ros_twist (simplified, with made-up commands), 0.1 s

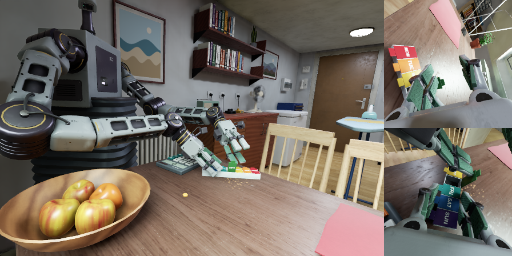R 614 -244 30, 75 -5 -66, -6 -100 0, 51. L 692 -281 98, 29 -84 -46, -3 -48 87, 60. Camera 524 -910 291, 0 99 -17, 100 1 4

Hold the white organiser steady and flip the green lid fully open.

right_twist: {linear: {x: -0.001, y: 0.005, z: 0.002}, angular: {x: 0.00, y: 0.00, z: 0.00}}
right_gripper: {position: 0.042}
left_twist: {linear: {x: 0.010, y: -0.032, z: -0.004}, angular: {x: 0.02, y: 0.10, z: -0.07}}
left_gripper: {position: 0.060}
